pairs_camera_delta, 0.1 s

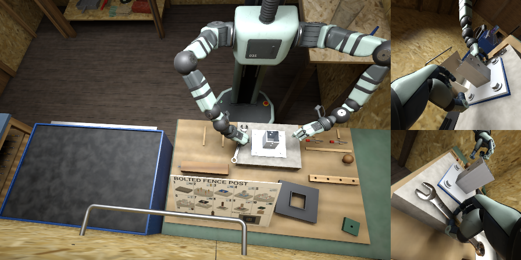R 226 58 1109, 11 40 91, 94 26 -23, 7, tips 14 24 92, 15 50 92, 6 38 53, -8 36 47. L 453 33 1017, -49 55 68, 78 -8 62, 19, tips 14 -17 91, 14 -62 92, 5 -36 62, -8 -34 55. Base. Camera 1136, -9 -38 -92

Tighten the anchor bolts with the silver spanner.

R: position x=+0 y=+2 z=+2 rotation rx=-0.1 ry=+0.0 rz=+0.0 grip=-1 thumb thumb_x=+0 thumb_y=-1 thumb_z=+0 index index_x=+1 index_y=+0 index_z=+0 middle middle_x=+0 middle_y=+0 middle_z=+0 ring ring_x=+0 ring_y=+0 ring_z=+0 | L: position x=+0 y=+0 z=+0 grip=-1 thumb thumb_x=+0 thumb_y=+0 thumb_z=+0 index index_x=+0 index_y=+0 index_z=+0 middle middle_x=+0 middle_y=-1 middle_z=-1 ring ring_x=+0 ring_y=+0 ring_z=+0 | base forward=+0 left=+0 turn_left=+0.0
